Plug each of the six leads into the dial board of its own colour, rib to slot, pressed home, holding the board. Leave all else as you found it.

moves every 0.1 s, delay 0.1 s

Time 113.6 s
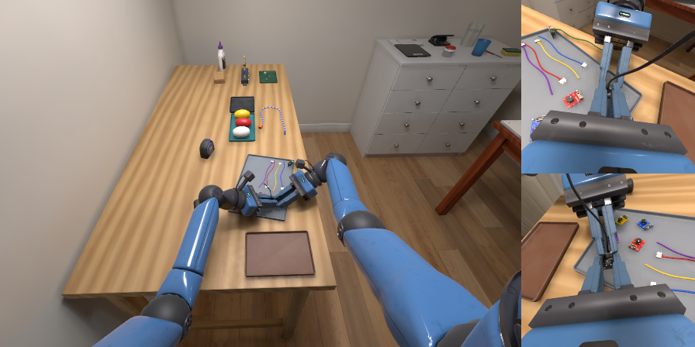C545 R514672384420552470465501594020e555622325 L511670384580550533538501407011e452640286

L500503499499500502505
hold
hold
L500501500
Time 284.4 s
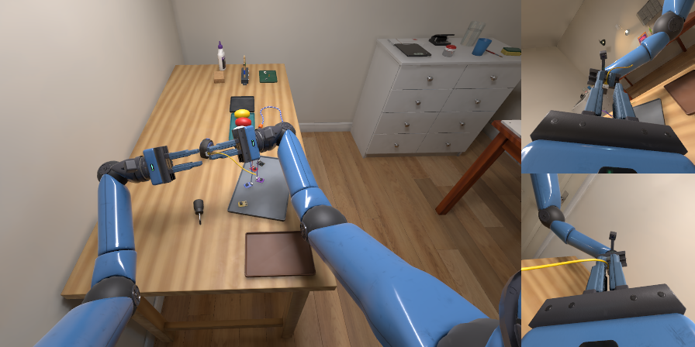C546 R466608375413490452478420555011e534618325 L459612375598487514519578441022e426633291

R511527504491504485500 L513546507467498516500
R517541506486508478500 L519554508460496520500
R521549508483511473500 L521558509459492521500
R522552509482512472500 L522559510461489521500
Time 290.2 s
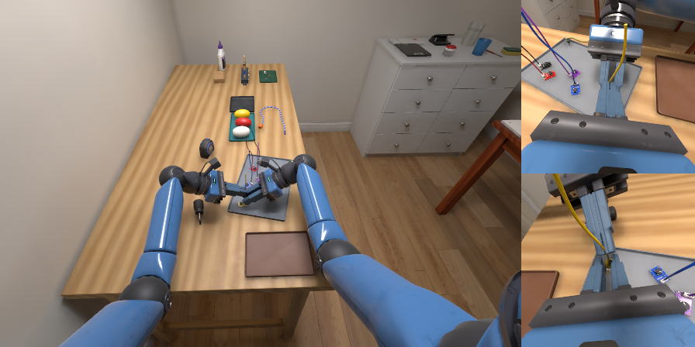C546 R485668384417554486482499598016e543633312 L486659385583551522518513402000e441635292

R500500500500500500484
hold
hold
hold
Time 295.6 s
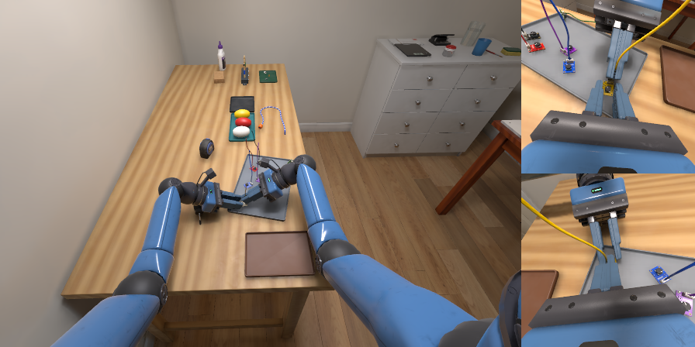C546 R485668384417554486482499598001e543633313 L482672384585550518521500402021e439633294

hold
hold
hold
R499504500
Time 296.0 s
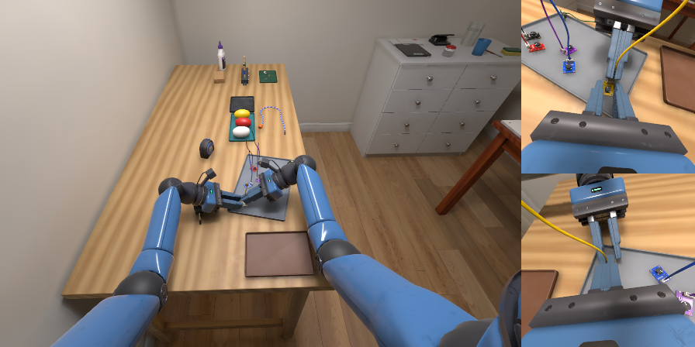C546 R485668384417554486482499598001e543634313 L482672384585550518521500402021e439633294

R499505500
R499506499
R499507499
R500508499
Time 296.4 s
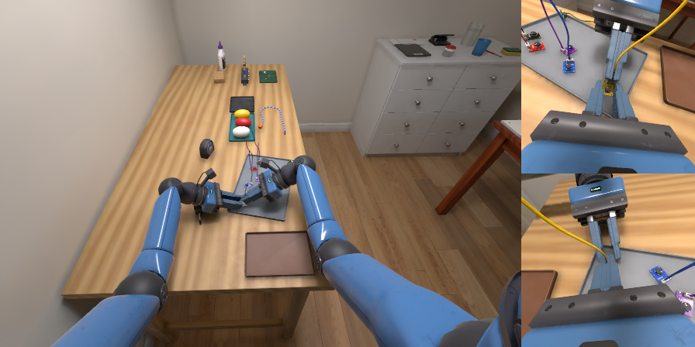C546 R485669384417554486482499598001e543633313 L482672384585550518521500402021e439633295

R500509499
R500510499499500499500
R500511499
hold
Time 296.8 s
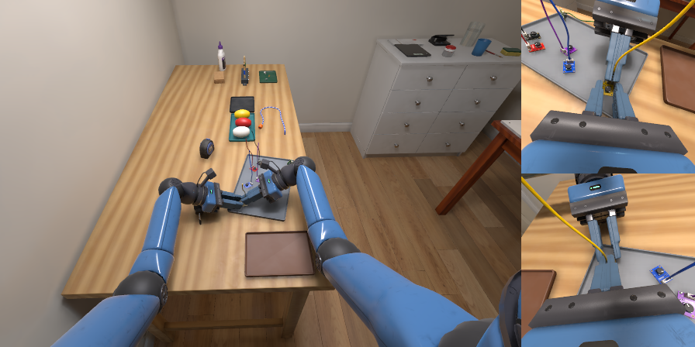C546 R485670384416553486482499598001e543633314 L482672384585550518521500402021e439633295

hold
hold
hold
R500507499
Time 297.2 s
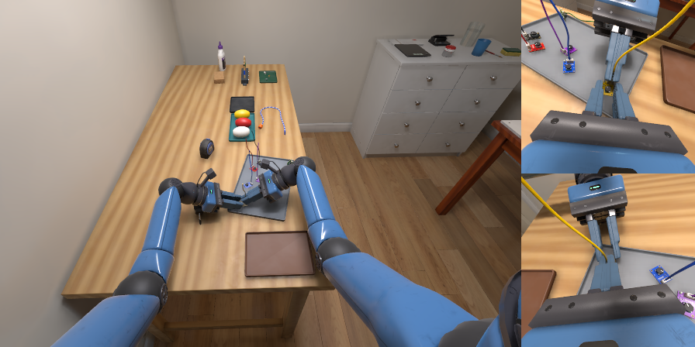C546 R485670385416553486482499598001e543633314 L482672384585550518521500402021e439633295

R500504499
R500502499
R500500499500500499521
R500500500500500499500
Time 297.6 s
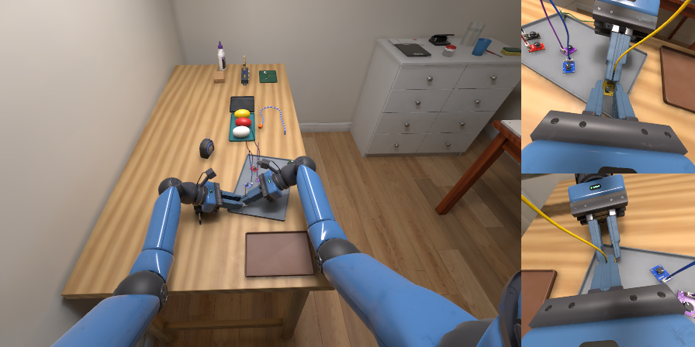C546 R485669384417553485482499598001e543633313 L482672384585550518521500402021e439633294

R500500500
hold
hold
hold
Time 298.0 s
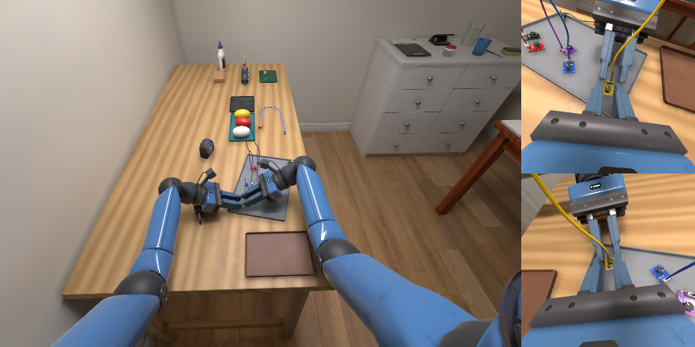C546 R485670384417554485482500598022e543633313 L482672384585550518521500402021e439633294

hold
R500498500
R500497500 L500500500500500500510
L500500500500500500509
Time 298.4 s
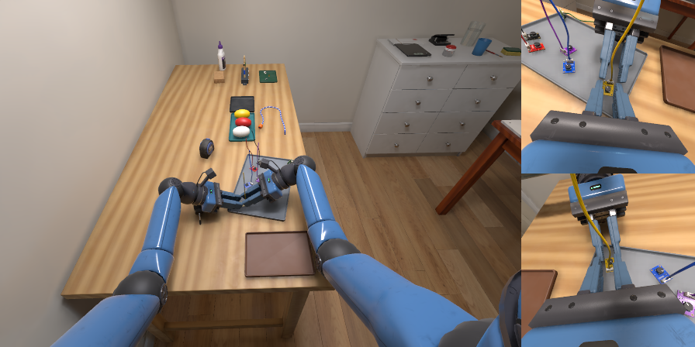C546 R485669384417554485482500598022e543633313 L482672384585550518521500402021e439633294

hold
hold
R500499500 L500499499
R502497500 L498497499
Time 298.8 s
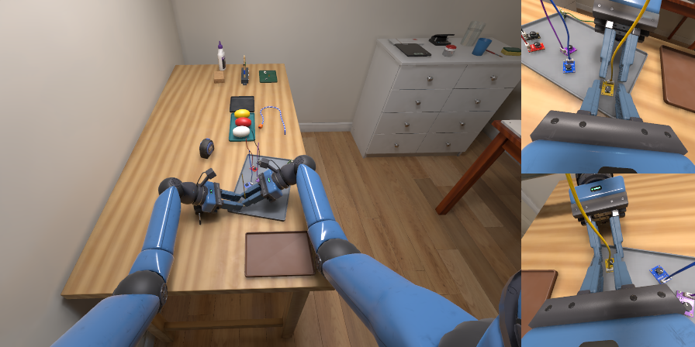C546 R485669384417554485482500598022e543633313 L482672384585550518521500402030e439633294

R505494501 L496494499
R512490503502499500500 L491487498
R518487506505497499520 L487479497
R523486511515492498500 L489466497
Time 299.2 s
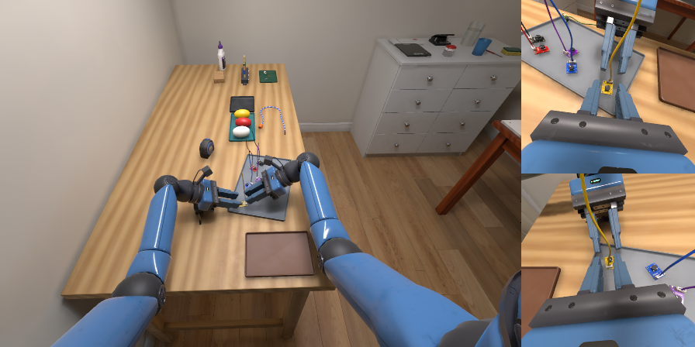C546 R489666385417555486481497598022e544633313 L479668383585550518521500402030e438633294

R525485517526487497500 L492457498
R526486521535481494500 L496460499
R526488525540476492500 L499470499
R526489527540473491500 L500484499
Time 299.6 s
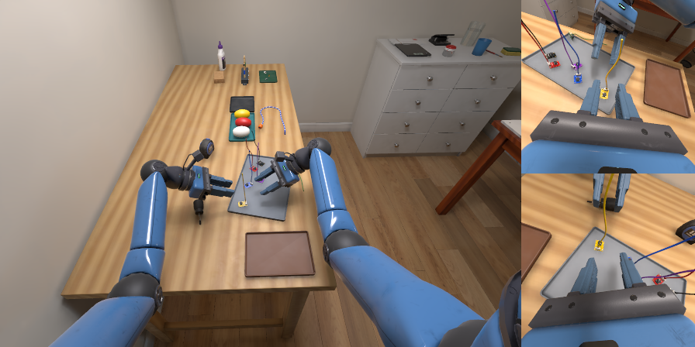C546 R500660393424565493458460581042e547630317 L476651383585550518521500402030e436633293

R527490528539472489500
R528489529537470487500
R528489530536468486500
R529489531534467485500
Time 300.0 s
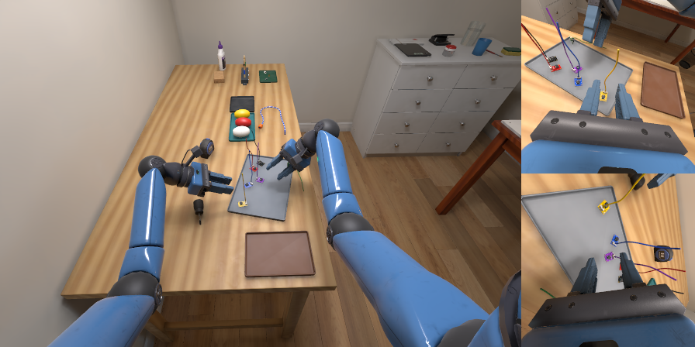C546 R512655406438578504424438522042e549623323 L476649382585550518521500402030e436633294

R530489531532466483500
R530487533530464482500
R528487534528464481500
R525489531524467481500
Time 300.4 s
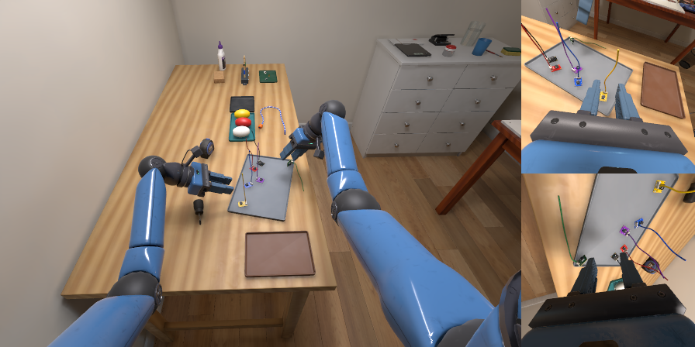C546 R526650420454588515419465453042e551611331 L476649383585550518521500402030e436633294

R521492527519471482500
R513497519512480488500
R505501510506490494500
R502502504503496497500
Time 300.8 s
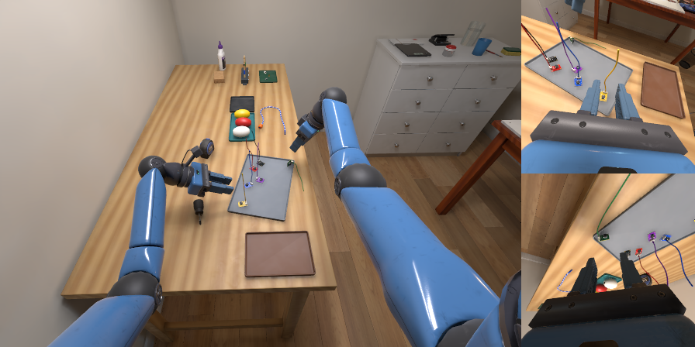C546 R534647430467592521439496421042e552598337 L476649383585550518521500402030e436633294

hold
hold
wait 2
L500500500
R500504500e500504500 L500504500e500504501
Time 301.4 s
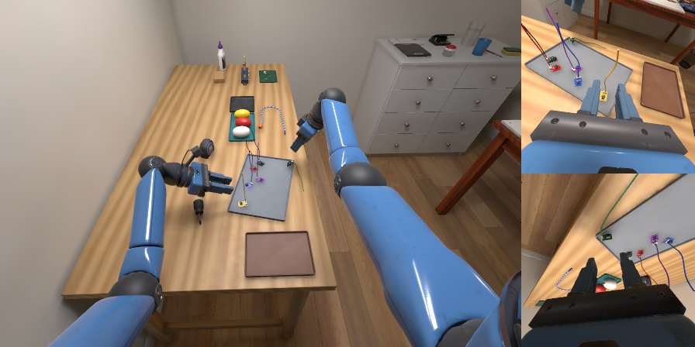C546 R534648431468592522440499420042e551597338 L476649383585550518521500402030e436633294

R500512500e500512500 L500512500e500512501
R500520500e500519500 L500520500e500519500
R500525500e500521500 L500525500e500521500
R500524500e500521500 L500524500e500520500
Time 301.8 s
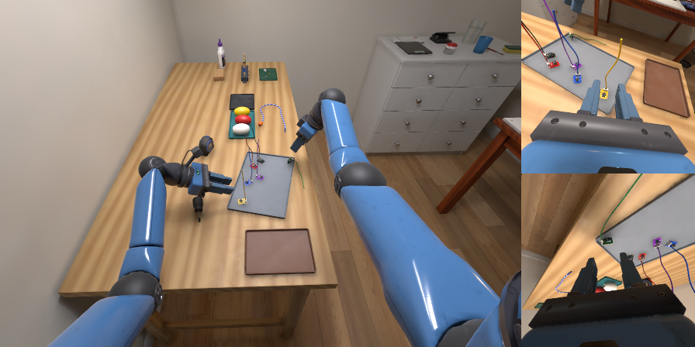C546 R534648431468592522440499420042e551597338 L476649383585550518521500402030e436633294

R500520500e500520500 L500520500e500519500
R500518499e500519500 L500518499e500519500
R500517499e500518500 L500517499e500518500
R500512500e500517500 L500512500e500517501
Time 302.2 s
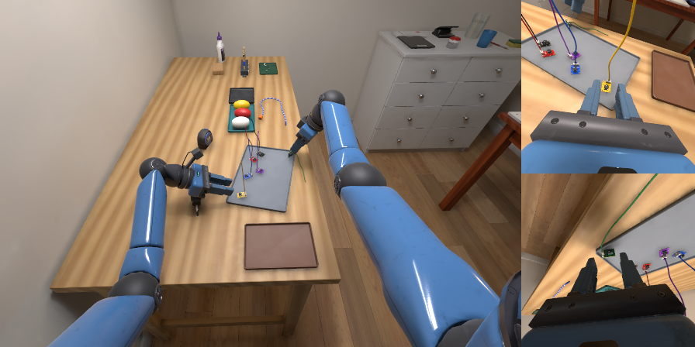C546 R534650431468592522440498420042e551598338 L476651383585550518521500402030e436633294

Re500511501 L500505500e500511502
hold
hold
hold
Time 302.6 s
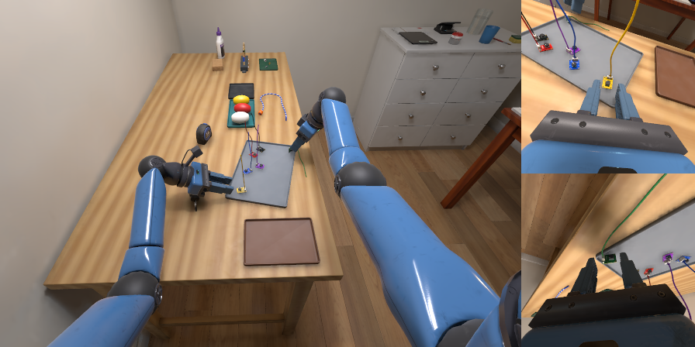C546 R534648431468592522440499420042e551597337 L476649382585550518521500402030e436633294

hold
R497506501501503500500
R494510502502505500500
R495510502501504500500
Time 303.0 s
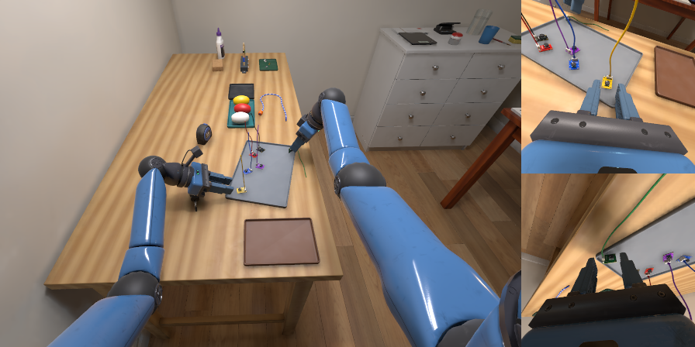C546 R533649431468592524439499421042e551599337 L476649383585550518521500402030e436633294

R497508502
R498507502
R498505502
R499503501
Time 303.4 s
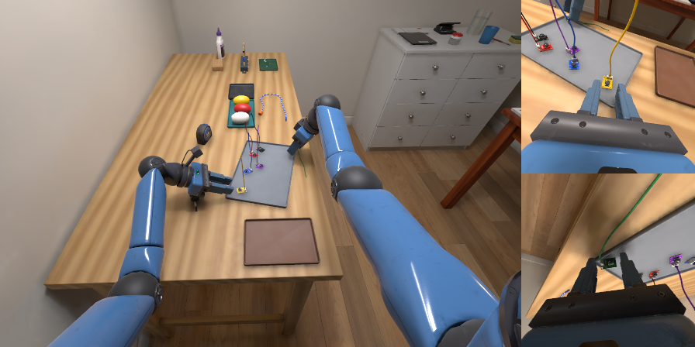C546 R531653432469592525436500423042e550599337 L476649383585550518521500402030e436633294

hold
hold
R500500500500500500460
R500500500500500500460
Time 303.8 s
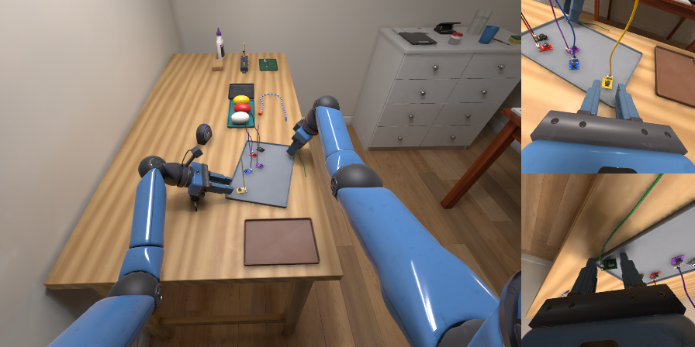C546 R531654432469592525436500423042e550598337 L476649383585550518521500402030e436633294

R500499500500500500460
R500500499500500500463
hold
hold
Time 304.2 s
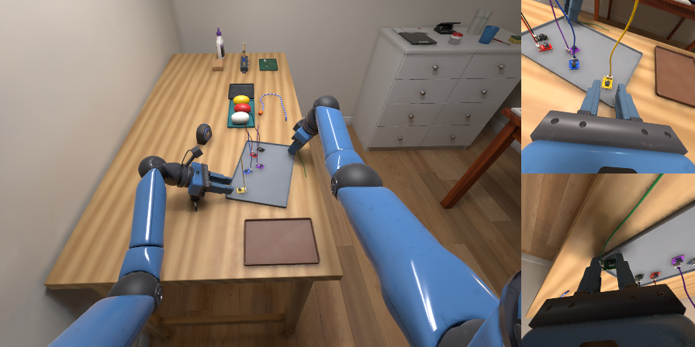C546 R531654432469592525436500423028e550598337 L476649383585550518521500402030e436633294

hold
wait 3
R500498500 L500498500
R500493500e500494500 L500493500e500493501
R500485500e500487500 L500486500e500485501
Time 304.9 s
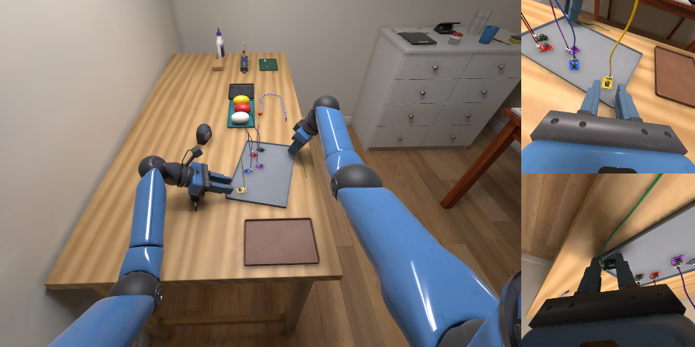C546 R531654432469592525436500423028e550599337 L476649383585550518521500402030e436633294

R500479500e500481500 L501479499e500480501
R500475499e500480500 L501475499e500479501
R500475499e500481500 L500475499e500479501
R500479500e500481500 L500478500e500479501
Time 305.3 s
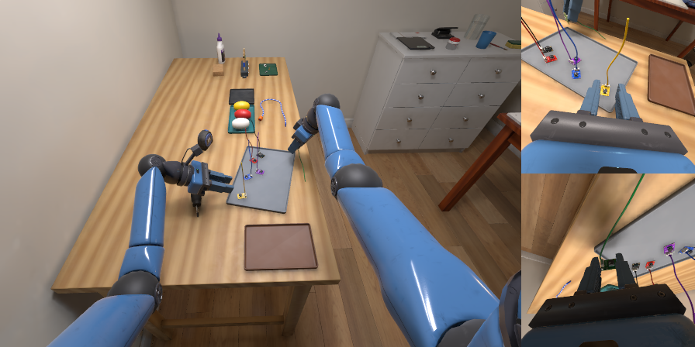C546 R531652432469592526436500423028e550599337 L477647383585550518521500402030e436634294

R500481500e500481500 L500481500e500480500
R500479500e500481500 L500480500e500480500
R500479500e500481500 L500480499e500480500
R500481500e500481500 L500480499e500480500
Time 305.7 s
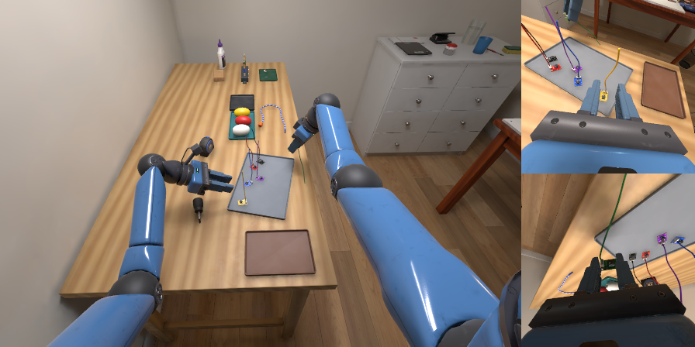C546 R531652432469592525436500423028e550599337 L476647383585550518521500402030e436634294

R500481499e500481500 L500481499e500480500
R500480500e500480500 L500480500e500479501
R500481500e500480500 L500481500e500480501
R500484500e500481500 L500485500e500481500
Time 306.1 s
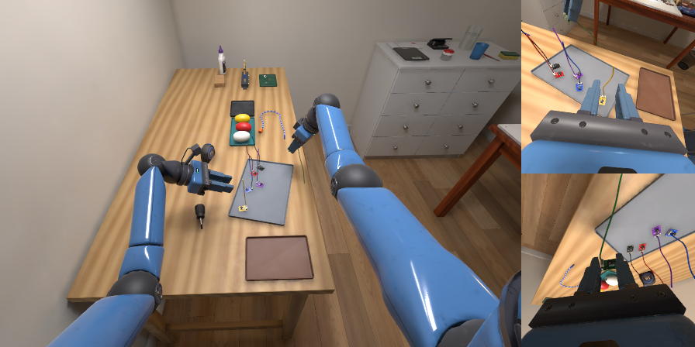C546 R531652432469592525436500423028e550599337 L476647383585550518521500402030e436634294

R500491499e500486500 L500492499e500486499
L500497499
R500500500
hold
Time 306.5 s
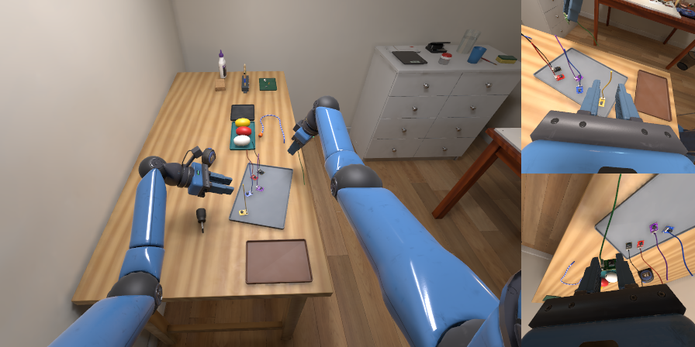C546 R531654432469592525436500423028e550598337 L476649383585550518521500402030e436633294

hold
L500499500
hold
hold
hold
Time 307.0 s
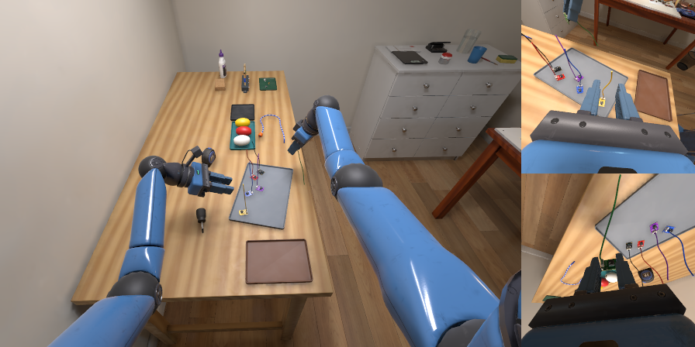C546 R531654432469592525436500423028e550598337 L476649383585550518521500402030e436633294

R499501495498505503500 L506497494494501499490
R498502488495510506500 L513493486486502499500
R497503477491518511500 L521489477478504499500
R495504466487526516500 L527486470471505500500
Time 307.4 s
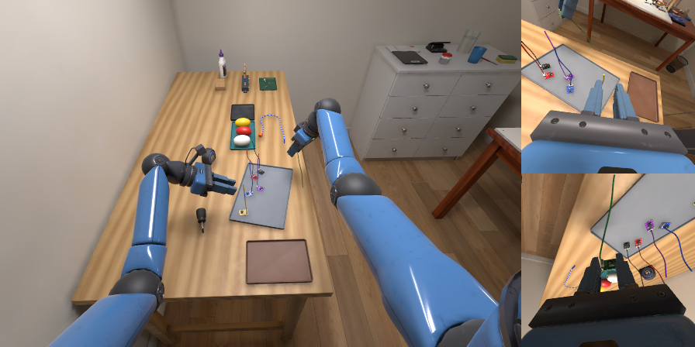C546 R531654429466591524428492431028e550603335 L480647378586551509519485403020e438632294

R494505459483530519500 L530486466468505502500
R493504456479532521500 L529486466469504504500
R492504455477532521500 L522489474476504505500
R492504455476531520500 L515492482484503504500
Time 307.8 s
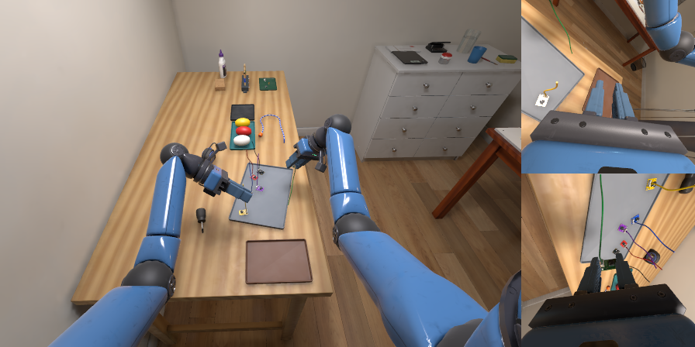C546 R528656411451585520413455477028e552623323 L493641364583552479514444418020e443629298

R492504456474529519500 L507496491492501502500
R493503457473527519500
R493502458472526518500
R494503459471525518500 L500499500500501500500
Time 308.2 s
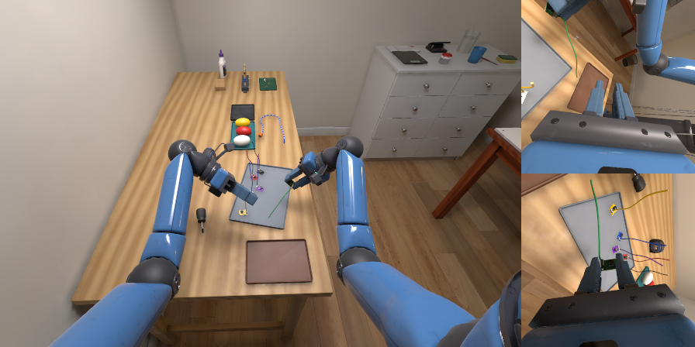C546 R525658392436575514432435535028e555637309 L495640361581551473515436425020e446628299

R495503459470523517500
R496503460469521516500
R497503460468520514500 L500500499
R496504460468518513500
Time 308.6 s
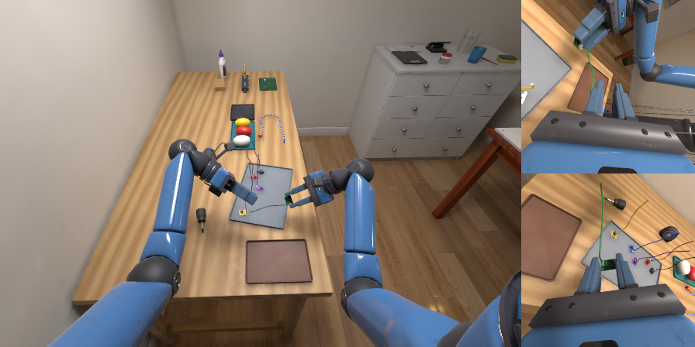C546 R522659374422563508468450581028e556646295 L495640361581551472514436424020e446628300

R497505461468516512500
R497504464469514511500
R498503472476510508500
R499502481484505505500
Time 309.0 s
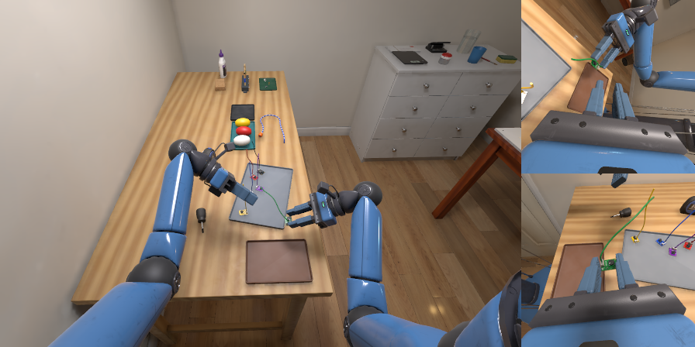C546 R521661357414550501495490599028e556651282 L495640361581551472514436424020e446628300

R499501491491502503500
hold
R500500500
hold
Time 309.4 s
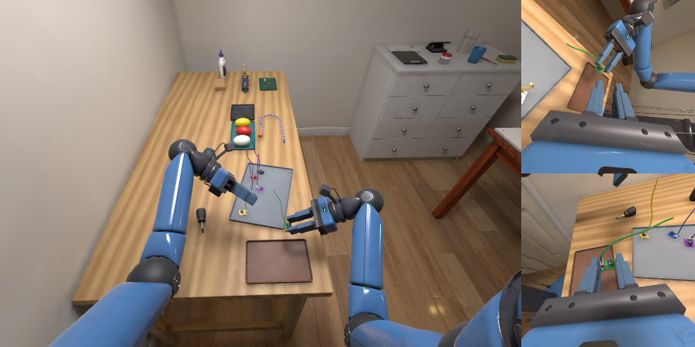C546 R521662354412547498498501600028e556652279 L495640361581551472514436424020e446628300

hold
hold
hold
hold
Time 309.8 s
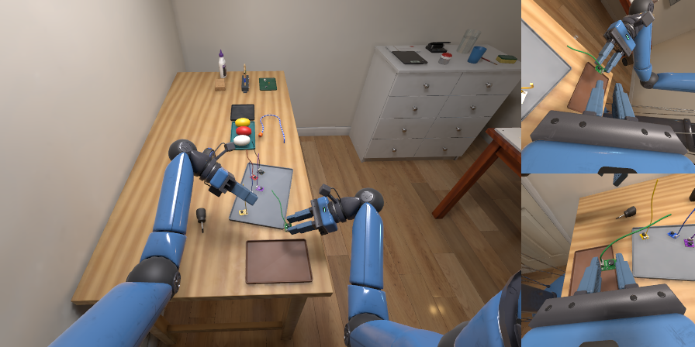C546 R521662354412547498498501600028e556652279 L495640361581551472514436424020e446628300

hold
hold
hold
hold
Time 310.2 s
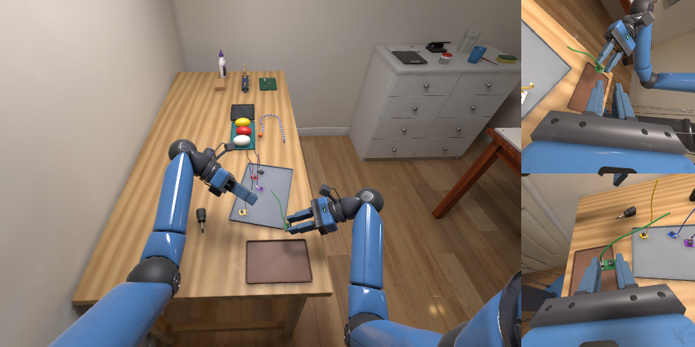C546 R521662354412547498498501600028e556652279 L495640361581551472514436424020e446628300

L507506497497494495496
L514514494494486490500
L522522490489478483500
L528526487484472478500
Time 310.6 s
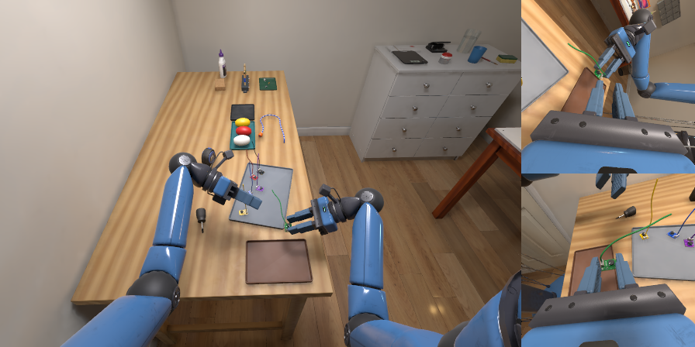C546 R521662354412547498498501600028e556652279 L500644359589541481518430431016e445633294

L527525487483473478500
L524521490485478482500
L521514495490486489500
L519508499495494495500
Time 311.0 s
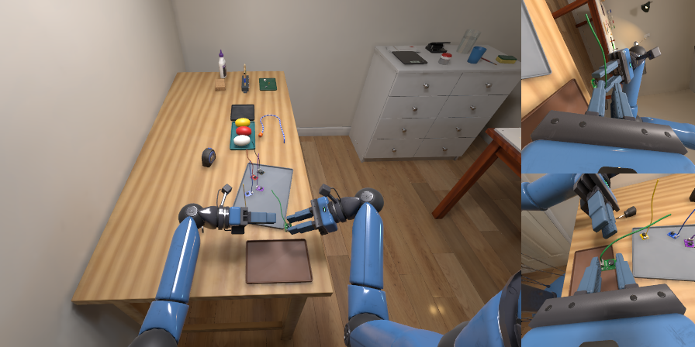C546 R521662354412547498498501600028e556652279 L511655355599513509515411457016e447648271

L516503502498498498500
L512502502
L508501501
L505500500
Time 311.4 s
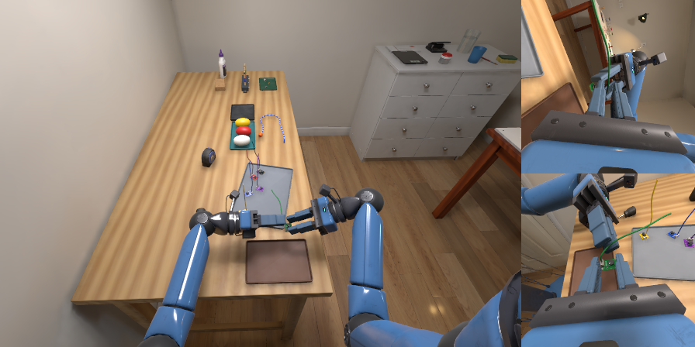C546 R521662354412547498498501600028e556652279 L518656355599510512514410460016e448649268

hold
hold
hold
L500500500500500500491
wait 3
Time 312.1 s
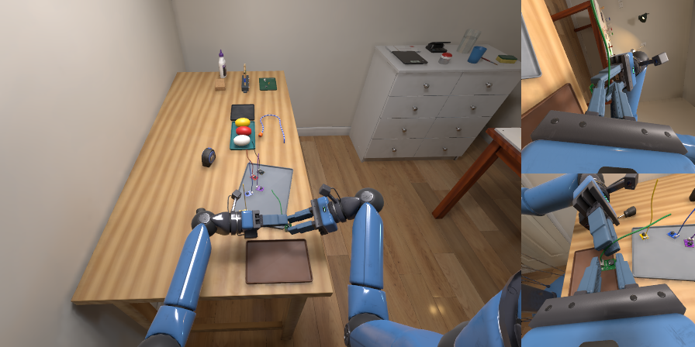C546 R521662354412547498498501600028e556652279 L518656355599510512514410460016e449649269

hold
hold
L500499500503500501500
L500498499507501503500
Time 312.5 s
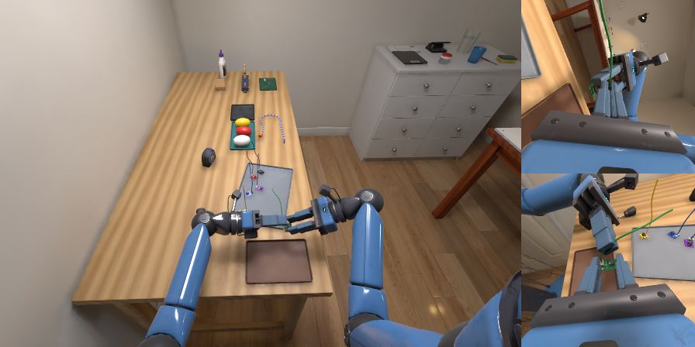C546 R521662354412547498498501600028e556652279 L518656355599510512514410460004e449649269

L500498498511502505500
L501498499513502507500
L502497499515502508500
L502497498515502507500
